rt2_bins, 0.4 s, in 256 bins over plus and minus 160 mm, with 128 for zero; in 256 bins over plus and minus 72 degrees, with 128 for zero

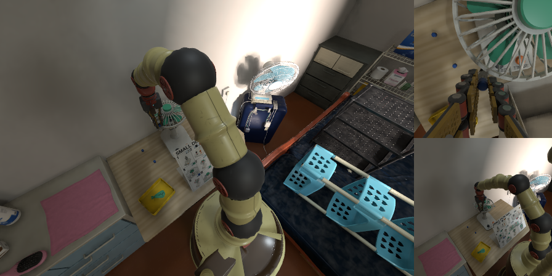R 641 -19 304, 0 1 -100, -30 -95 -1, 14. Base. Camera 36 144 966, 44 -37 -82, -64 -77 0

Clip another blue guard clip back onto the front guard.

0 127 128 125 128 128 128 255 128 128 128
